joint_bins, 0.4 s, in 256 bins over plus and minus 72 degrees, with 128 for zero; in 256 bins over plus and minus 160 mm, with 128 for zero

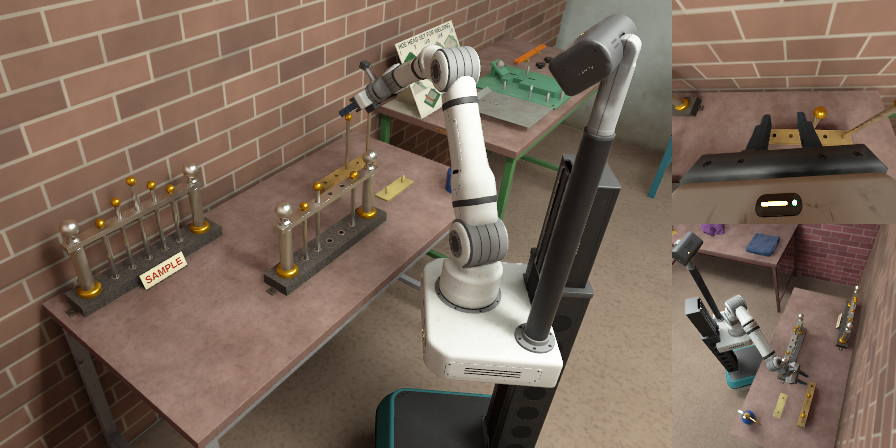R joints 68 29 91 61 34 96, 416 -606 1100, 67 -36 -65, -48 -88 -1, 37. Torso joints 492. Base. Camera 307 1081 1864, 7 -81 -58, -100 -9 1

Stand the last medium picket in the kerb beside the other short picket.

130 141 109 119 126 142 85 128 128 128 128
